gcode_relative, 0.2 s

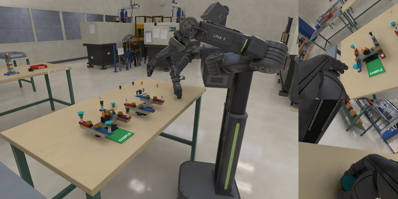R 268 -196 14, 0 1 -100, -34 94 1, 14, tips 13 23 105, 20 50 106, 5 49 106, -8 34 55, -18 33 50. L 317 471 350, 0 0 -100, -100 0 0, 81, tips 13 10 103, 18 -89 104, 3 -89 105, -11 -90 102, -24 -88 86. Base. Camera 220 1203 521, 19 -91 -36, -98 -20 0

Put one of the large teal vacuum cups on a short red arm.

T1 G91 G1 X0.0 Y0.0 Z0.0 A0.0 B0.0 C0.0 S0.0
T1 M100 (thumb) 0.0 -1.1 -0.8
T1 M100 (index) 0.5 1.3 -0.7
T1 M100 (middle) 0.0 1.8 -0.7
